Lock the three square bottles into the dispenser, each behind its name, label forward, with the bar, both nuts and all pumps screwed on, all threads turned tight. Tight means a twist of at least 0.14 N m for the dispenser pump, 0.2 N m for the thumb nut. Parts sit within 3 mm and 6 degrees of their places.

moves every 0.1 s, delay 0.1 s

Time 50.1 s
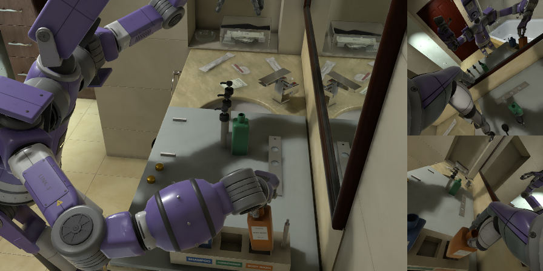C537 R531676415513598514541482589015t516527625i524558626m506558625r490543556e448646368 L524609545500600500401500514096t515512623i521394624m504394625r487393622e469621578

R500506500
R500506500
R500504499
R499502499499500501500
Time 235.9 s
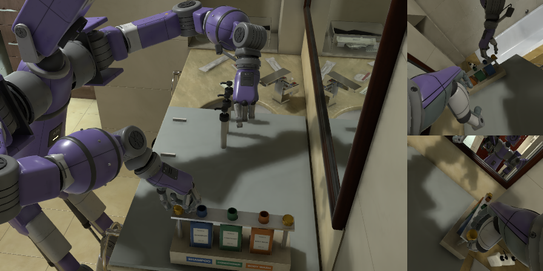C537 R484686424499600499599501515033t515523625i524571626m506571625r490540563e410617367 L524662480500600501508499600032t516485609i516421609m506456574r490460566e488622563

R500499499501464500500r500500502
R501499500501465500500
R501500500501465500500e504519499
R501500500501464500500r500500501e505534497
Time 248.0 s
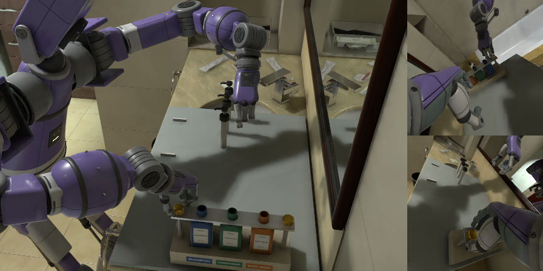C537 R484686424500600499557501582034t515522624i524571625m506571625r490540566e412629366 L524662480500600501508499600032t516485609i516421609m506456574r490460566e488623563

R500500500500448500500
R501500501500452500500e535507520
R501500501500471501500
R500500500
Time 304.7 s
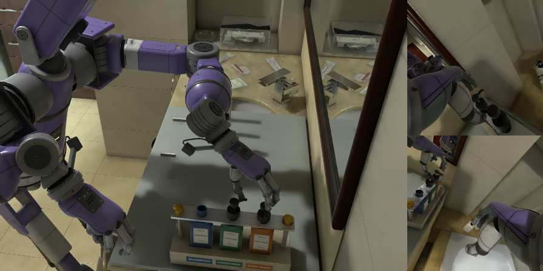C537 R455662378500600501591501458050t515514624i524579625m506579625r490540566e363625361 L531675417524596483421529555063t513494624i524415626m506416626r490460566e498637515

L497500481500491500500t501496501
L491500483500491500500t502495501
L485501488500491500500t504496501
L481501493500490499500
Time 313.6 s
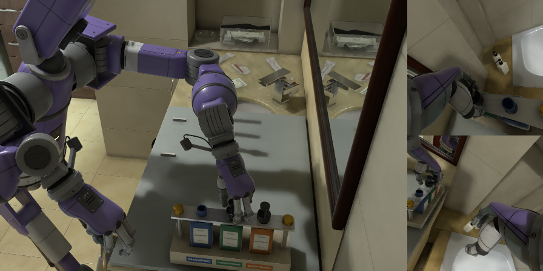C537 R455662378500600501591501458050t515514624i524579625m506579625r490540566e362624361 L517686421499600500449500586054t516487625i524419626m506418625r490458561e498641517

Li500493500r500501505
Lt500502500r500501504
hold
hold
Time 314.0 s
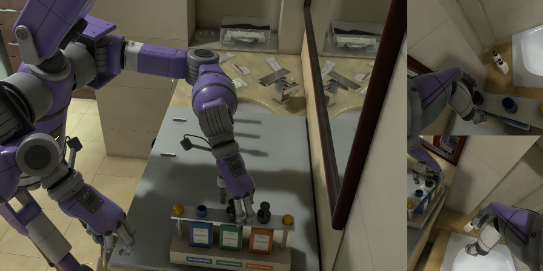C537 R455662378500600501591501458050t515514624i524579625m506579625r490540566e362624361 L517686421499600500449500586067t515494625i524412626m506412625r490460566e498641517

hold
L500499500
L500492500
L500482500
L500471500
L500464500
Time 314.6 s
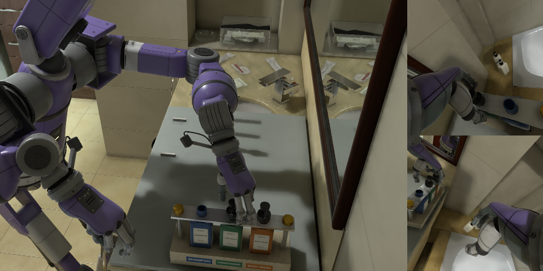C537 R455662378500600501591501458050t515514624i524579625m506579625r490540566e362624361 L517681421499600500449500586067t515494625i524412626m506412625r490460566e498638517

L500467510500501500500
L500473524500502500500
L500484539500503500500e501491538
L500491548500504500500
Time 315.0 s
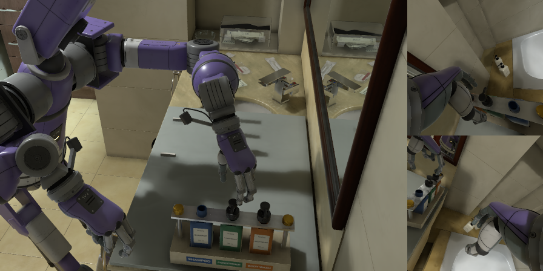C537 R455662378500600501591501458050t515514624i524579625m506579625r490540566e362624361 L517668427500600500450500587067t515494625i524412626m506412625r490460566e499633525

L500498553500504500500
L500502555501505500500
L499503554501505501500
L500503555501505501500
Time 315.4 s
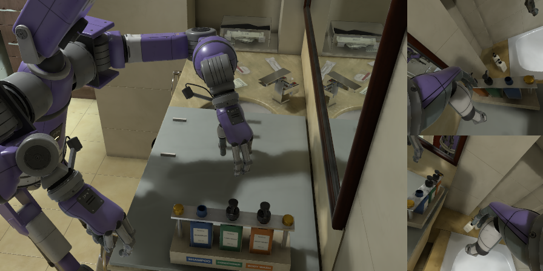C537 R455662378500600501591501458050t515514624i524579625m506579625r490540566e362624361 L517667450501600500456501590067t515494625i524412626m506412625r490460566e496634547

L500504555500504501500
L500504554500504501500e477499547
L500504554501505501500e474497545
L500503555501505500500
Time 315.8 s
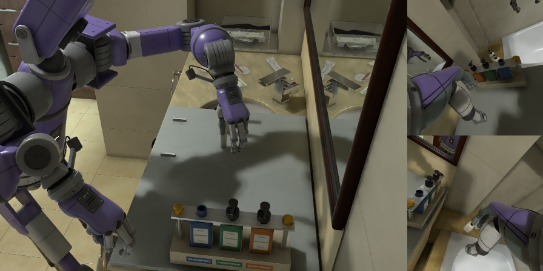C537 R455662378500600501591501458050t515514624i524579625m506579625r490540566e362624361 L517668473500600500462500592067t515494625i524412626m506412625r490460566e486634568

L500503555500504500500
L500504556500504501500
L500503554500504501500
L500503554501505500500
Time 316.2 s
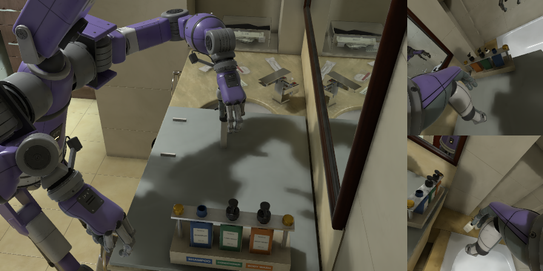C537 R455662378500600501591501458050t515514624i524579625m506579625r490540566e362624361 L516670496500600499468501595067t515494625i524412626m506412625r490460566e471633584

L500504555501505500500
L500506555501505501500
L500510552500504501500
L500515548500504500500
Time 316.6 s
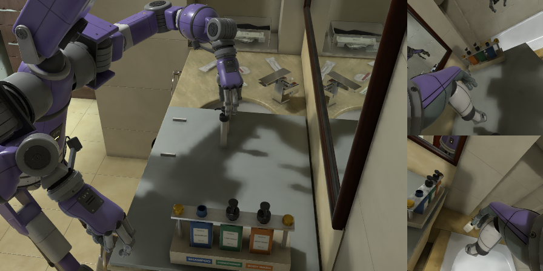C537 R455662378500600501591501458050t515514624i524579625m506579625r490540566e362624361 L516672520500600500475500597067t515494625i524412626m506412625r490460566e457630594

L500518538501503500500
L500517521
L500514509
L500507503
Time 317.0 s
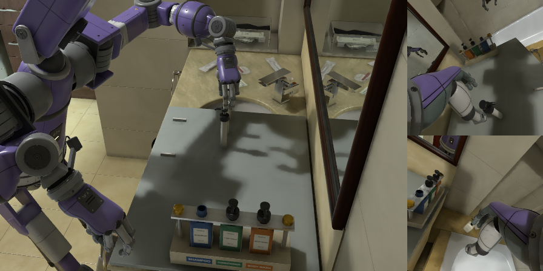C537 R455662378500600501591501458050t515514624i524579625m506579625r490540566e362624361 L516679533500600500478500598067t515494625i524412626m506412625r490460566e452629596

hold
L500500500
hold
hold
L500508499t500497500i500502500m500503500
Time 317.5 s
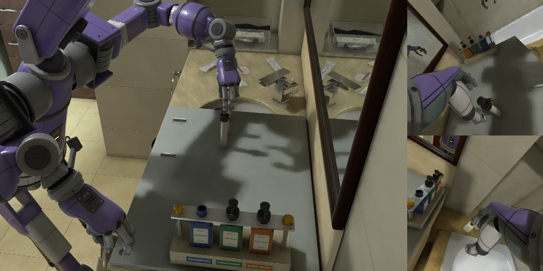C537 R455662378500600501591501458050t515514624i524579625m506579625r490540566e362624361 L516680533500600500478500598067t515494625i524412626m506412625r490460566e452629596

L500517499500501500500t500495500i500504500m500505500e502505501
L500526499
L501529500t500496500i500504500m500505500
L500527500t500496500i500504500m500505500
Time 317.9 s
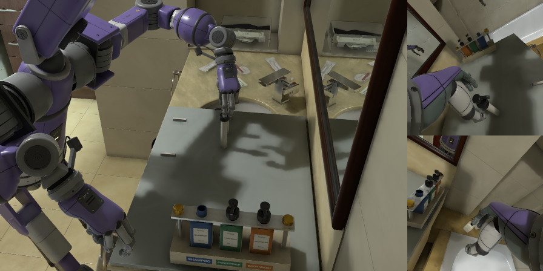C537 R455662378500600501591501458050t515514624i524579625m506579625r490540566e362624361 L516689533499600500479500598057t515489625i524416626m506417625r490460566e453631596

L500518500500500499500t500496500i500504500m500505500
L500509500t500496500i500505500m500505500
Lt500496500i500505500m500505500
Lt500496500i500505500m500505500
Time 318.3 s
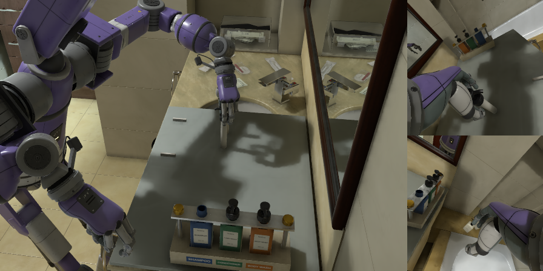C537 R455662378500600501591501458050t515514624i524579625m506579625r490540566e362624361 L516694533500600500479500598047t515485625i524422626m506424625r490460566e453631596

Lt500496500i500506500m500505500
Lt500496500i500506500m500505500
Lt500496500i500506500m500505500
Lt499495500i500506500m500505500
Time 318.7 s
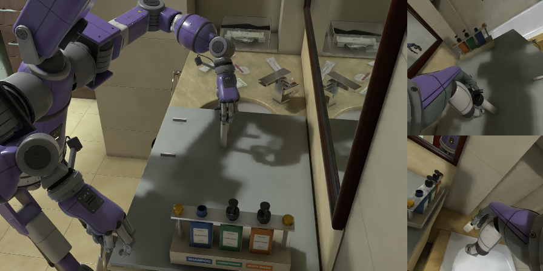C537 R455662378500600501591501458050t515514624i524579625m506579625r490540566e362624361 L516694533500600500479500598035t516480625i524429626m506430625r490460566e453631596

Lt499495500i500506500m500505500
Lt500495500i500506500m500505500
Lt500495500i500506500m500505500
Lt500498500i500502500m501500500
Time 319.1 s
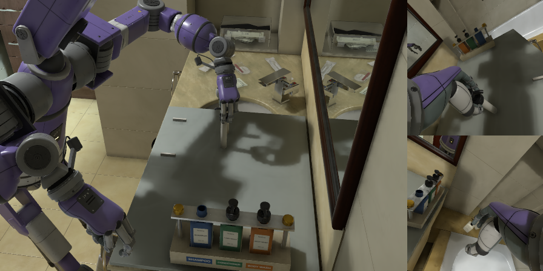C537 R455662378500600501591501458050t515514624i524579625m506579625r490540566e362624361 L516694533500600500479500598027t515477625i524435626m506435626r490460566e453631596

Lt501492498i499503499m500502499r500500499
L500498500t501487497i499506498m500504498r500500497
L500489500t501484496i499508497m500507497
L500477500m500507497r500500497
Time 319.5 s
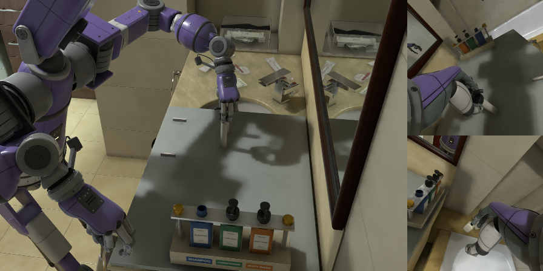C537 R455662378500600501591501458050t515514624i524579625m506579625r490540566e362624361 L516692533500600500479500598025t515475624i524435626m506435625r490460563e453631596

L500462501t501484496i499509497m500508497r500500497
L500452501
L500447500r500500497
L500448499
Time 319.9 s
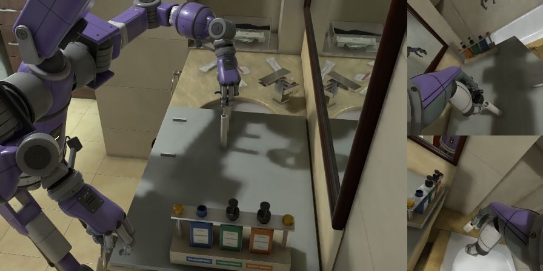C537 R455662378500600501591501458050t515514624i524579625m506579625r490540566e362624361 L516673533501600500479500598024t515475624i524436625m507436625r490460560e452629596

L500452498t502484496r500499497
L499458495
L498467484500496501500
L496478473500490501500r500499498
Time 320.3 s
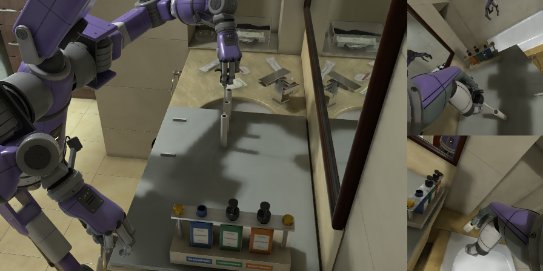C537 R455662378500600501591501458050t515514624i524579625m506579625r490540566e363624361 L516655530500600500477500597024t515475624i524436625m507436625r490459557e456629594

L495486465500485500500
L494491460499482500500
L493496457499481500500
L493498456500481500500
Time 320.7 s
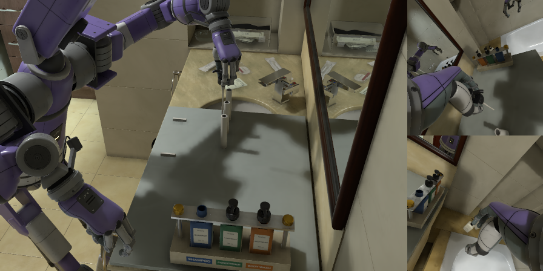C537 R455662378500600501591501458050t515514624i524579625m506579625r490540566e363624361 L513651514500600500454500589024t515475625i524436625m507436625r490458556e462630591

Re500500501 L492499453500481500500e529500479
L492499452499481500500e533498473
L493499453499481500500e535497468
L492500452500480500500
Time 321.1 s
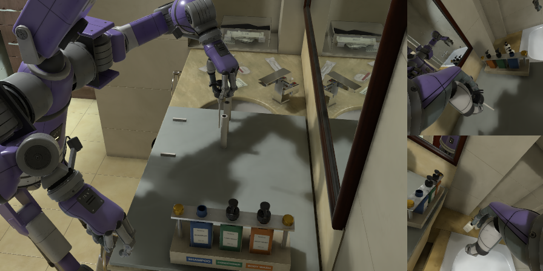C537 R455662378500600501591501458050t515514624i524579625m506579625r490540566e363624361 L510651494500600500431500572024t515475625i524436625m507436625r490458556e476630580

L492500453500480500500
L492500453500481500500
L493500453499481500500
L492500452500480500500e527488439
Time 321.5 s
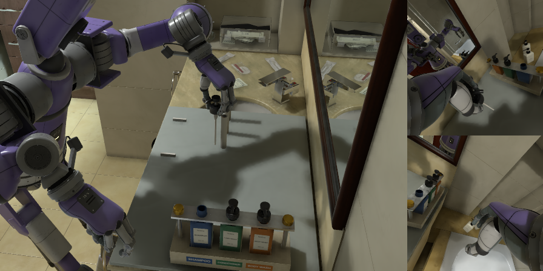C537 R455662378500600501591501458050t515514624i524579625m506579625r490540566e363624361 L507651474500600500413500550024t515475625i524436625m507436625r490458556e492627558

L493500454500481500500
L492499453500481500500e514483438
Re500501500 L492500453500481500500e505472441
L492500452500481500500e497461441
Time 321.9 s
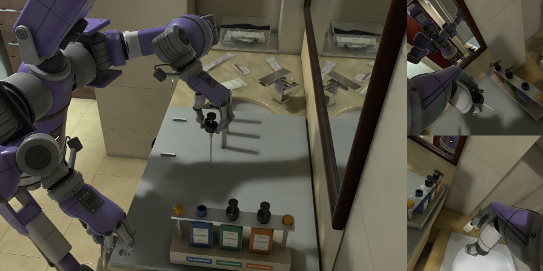C537 R455662378500600501591501458050t515514624i524579625m506579625r490540566e363625361 L504651454499600500403499523024t515475625i524436625m507436625r490458556e498619531

L492500454500481500500e490460444
L492500454500481500500e484463443
L493500455499481500500e478467443
L493500456499482499500e476476446
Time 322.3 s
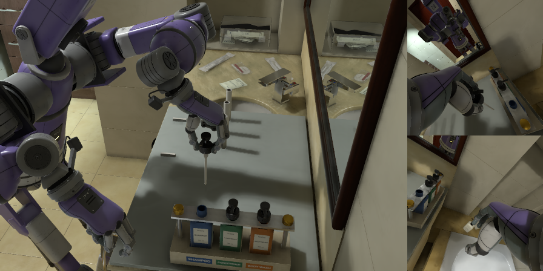C537 R455662378500600501591501458050t515514624i524579625m506579625r490540566e363624361 L501651434499600501400499495024t515475625i524436625m507436625r490458556e491603507

L495502466500486499500e481491456
L496502477500491500500e488500471
L498503489499496500500
L499501495
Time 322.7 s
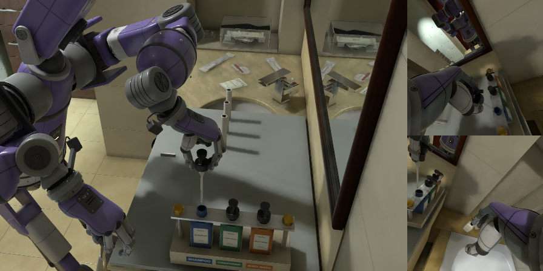C537 R455662378500600501591501458050t515514624i524579625m506579625r490540566e363624361 L499652423499600500402499480024t515475625i524436625m507436625r490458556e485601493

hold
L500500500500500500500
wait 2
L500500499
L500502499501501501500
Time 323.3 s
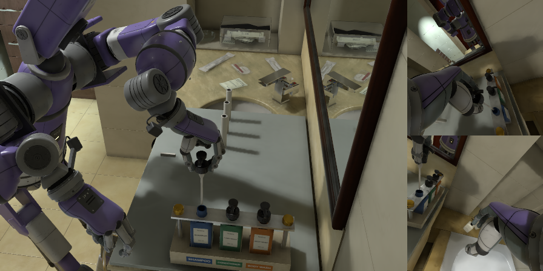C537 R455662378500600501591501458050t515514624i524579625m506579625r490540566e363625361 L499652423499600500402499480024t515475625i524436625m507436625r490458556e485601493

L500511499
L500521499
L500533500
L500540500
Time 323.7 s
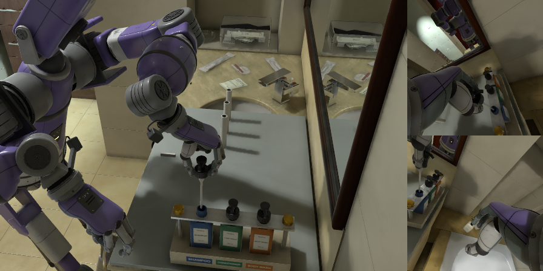C537 R455662378500600501591501458050t515514624i524579625m506579625r490540566e363625361 L499658423499600501402499481024t515475625i524436625m507436625r490458556e487606492

L500545500e505519496
L500542500
L500533500
L500523500
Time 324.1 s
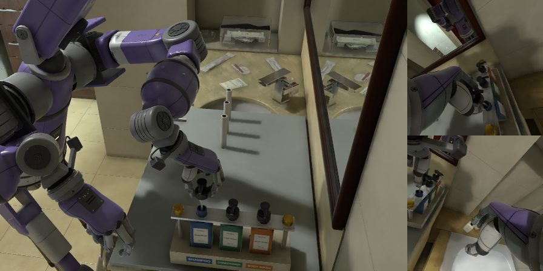C537 R455662378500600501591501458050t515514624i524579625m506579625r490540566e362624361 L499676423498600501402499481024t515475625i524436625m507436625r490458556e489614490

L500511500
L500505500
L500501500
hold
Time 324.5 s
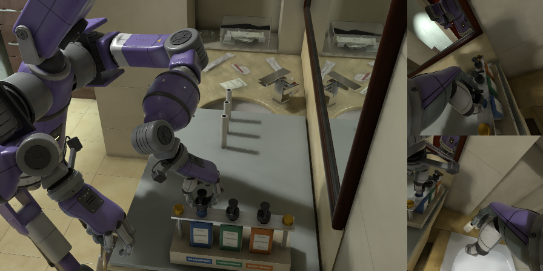C537 R455662378500600501591501458050t515514624i524579625m506579625r490540566e363624361 L499680423499600501402499481024t515475625i524436625m507436625r490458556e489616490

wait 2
L499499500501499500500
L499501500
L499503500
L500504500
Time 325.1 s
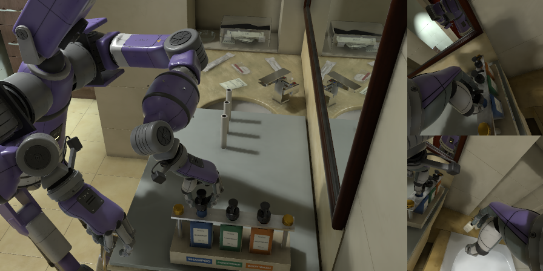C537 R455662378500600501591501458050t515514624i524579625m506579625r490540566e363624361 L499681423499600502402499480024t515475625i524436625m507436625r490458556e489616489

L500505500t503484496i498508498m499507498r500499500
L500505500
L500505500
L500505500
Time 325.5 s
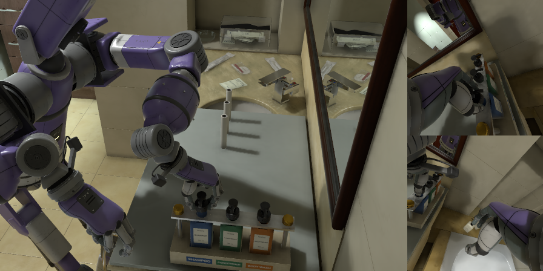C537 R455662378500600501591501458050t515514624i524579625m506579625r490540566e363624361 L499683423499600502402499480024t517475625i524435626m506436625r490457556e489617489

L500505500
L500499500t500484496i499509498m500505498
L500497500
hold
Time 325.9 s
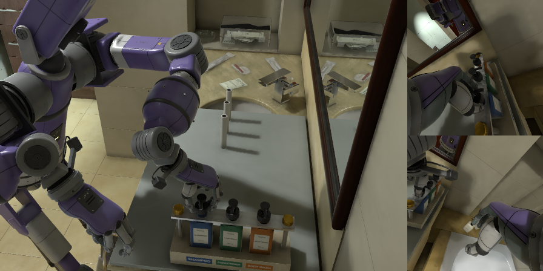C537 R455662378500600501591501458050t515514624i524579625m506579625r490540566e363624361 L499683423499600502402499480024t517475625i524435626m506436625r490457556e489617489

hold
hold
hold
L500497500t499484496m500506498
L500495500
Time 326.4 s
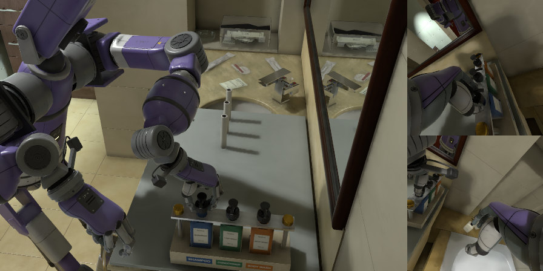C537 R455662378500600501591501458050t515514624i524579625m506579625r490540566e363624361 L499683423499600502402499480024t516475624i524435626m506436625r490457556e489617489

L500494500
L500495500
hold
hold
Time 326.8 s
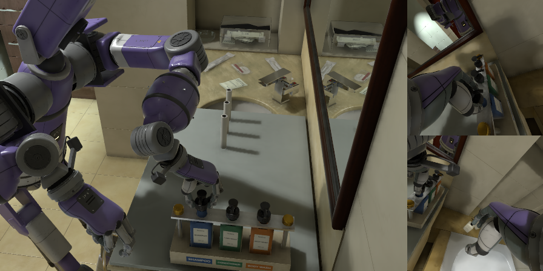C537 R455662378500600501591501458050t515514624i524579625m506579625r490540566e363624361 L499681423498600502402499480024t515475624i524436626m506436625r490457556e489616489

L500499500
hold
hold
hold
L500500500499500499500
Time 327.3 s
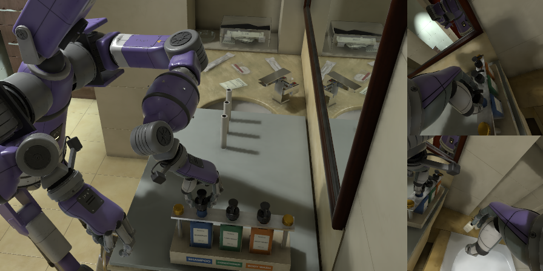C537 R455662378500600501591501458050t515514624i524579625m506579625r490540566e363624361 L499680423499600502402499480024t515475624i524436626m506436625r490457556e489616489

L500500501497499497500
L500501501497498497500
L500503500
L500505500
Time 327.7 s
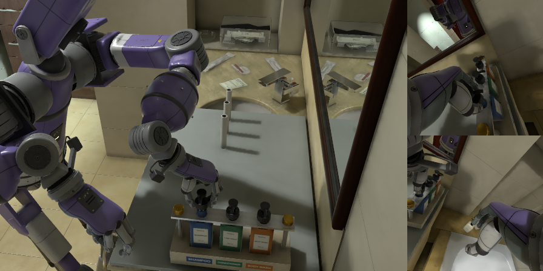C537 R455662378500600501591501458050t515514624i524579625m506579625r490540566e363624361 L499681423502600499402501478024t515475624i524436626m506436625r490457556e489617490

L500506500
L500506500
L500505500
L500505500
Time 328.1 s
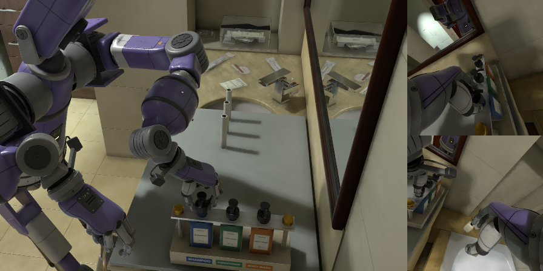C537 R455662378500600501591501458050t515514624i524579625m506579625r490540566e363624361 L499683423502600499402501478024t515475624i524436626m506436625r490457556e489618489

L500505500
L500504500
hold
hold
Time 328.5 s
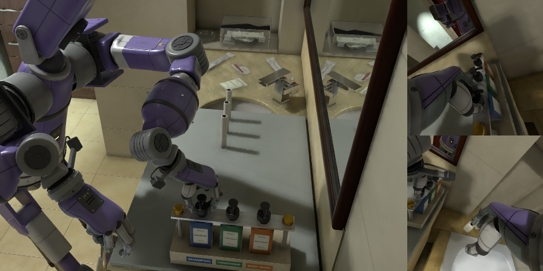C537 R455662378500600501591501458050t515514624i524579625m506579625r490540566e362624361 L499685423502600499402501478024t515475624i524436626m506436625r490457556e489619489

L500501500500505500500
L500502500500510500500
L500501500500517500500e505494513
L500501500500523500500
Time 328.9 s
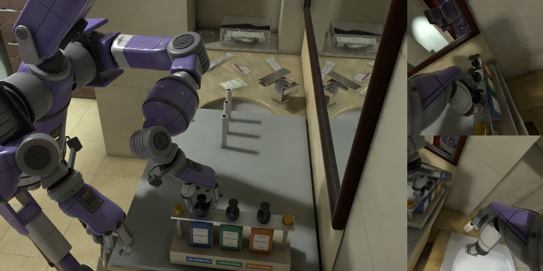C537 R455662378500600501591501458050t515514624i524579625m506579625r490540566e362624361 L499685423502600498400502492024t515475624i524436626m506436625r490457556e491618492

L500502500500526500500
L500501501500527500500
L500501501500526500500e508498524
L500501500499526500500
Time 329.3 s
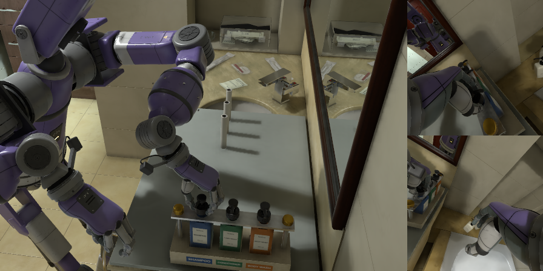C537 R455662378500600501591501458050t515514624i524579625m506579625r490540566e362624361 L499685423501600498405502530024t515475624i524436626m506436625r490457556e494617502

L500501500499526500500
L500501500500526500500e506501523
L501501500500526500500
L501501500500525500500
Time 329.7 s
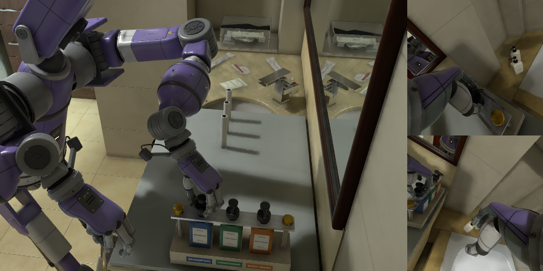C537 R455662378500600501591501458050t515514624i524579625m506579625r490540566e362624361 L499685423501600498423502564024t515475624i524436626m506436625r490457556e496617511

L500501501500515500500
hold
L500501500500501501500
hold
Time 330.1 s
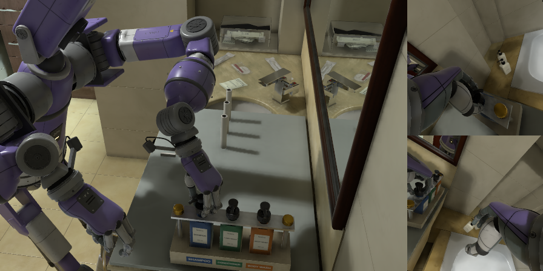C537 R455662378500600501591501458050t515514624i524579625m506579625r490540566e362624361 L499685423500600498433502574024t515475624i524436626m506436625r490457556e497618514

hold
Lt501488497i499507498m500505498
L500499500t500496499i500502499m500502499
L500491500t500501500i500499500m500499500e498491501
L500481500500501499500t500501500i500499500m500499500e497486502
